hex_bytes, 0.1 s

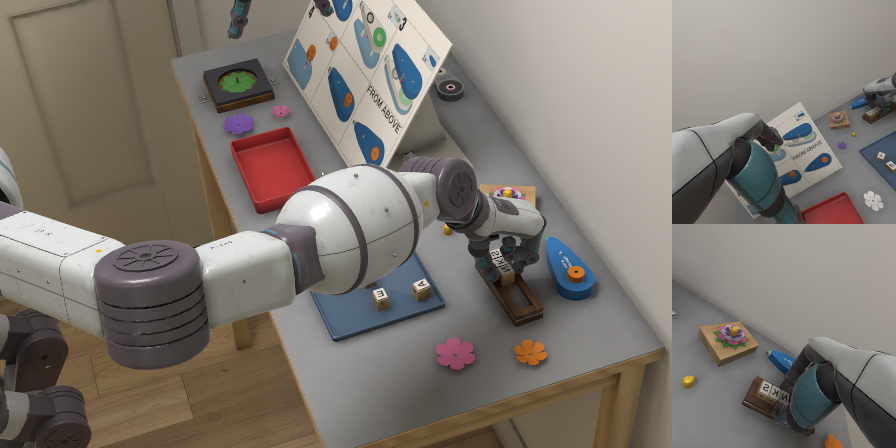R 176 1223 1152, 1 100 1, 96 -1 29, 10, tips 21 37 153, 23 78 155, 9 56 79. L -144 942 1427, 0 100 0, -93 0 -38, 119, tips 21 14 152, 30 -130 154, 6 -130 154. Camera 2117, -4 70 72, 100 6 0

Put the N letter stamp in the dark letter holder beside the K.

800800800800800800D828017EF80080081B7FE80080D826800800800800800800000800800800800800800800800800
